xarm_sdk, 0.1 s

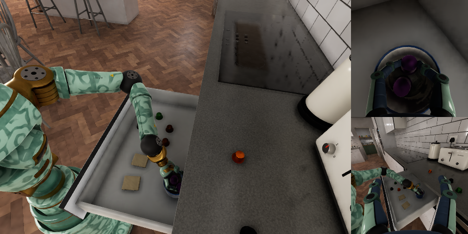R 295 -158 1162, 47 88 -7, 88 -47 -1, 83, tips 0 -50 96, 0 49 97. L 509 69 783, 62 -35 -70, -50 -87 -1, 20, tips 0 15 96, 0 -16 96. Camera 530 -142 1376, -13 64 -75, 98 22 2
right.set_servo_cartesian([294.8, -157.9, 1161.8, -169.9, -85.9, 52.0])
right.set_gripper_position(850)
right.move_thumb(0.0, -49.5, 96.4)
right.move_index(0.0, 49.0, 96.9)
left.set_servo_cartesian([508.8, 68.9, 783.1, -179.6, -45.9, -30.2])
left.set_gripper_position(205)
left.move_thumb(0.0, 15.5, 96.2)
left.move_index(0.0, -15.5, 96.2)

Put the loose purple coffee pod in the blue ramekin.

right.set_servo_cartesian([294.7, -157.8, 1161.7, -170.8, -85.9, 52.8])
left.set_servo_cartesian([508.9, 68.9, 779.2, -179.5, -45.9, -30.2])
left.set_gripper_position(54)
left.move_thumb(0.0, 3.9, 92.2)
left.move_index(0.0, 0.7, 89.6)
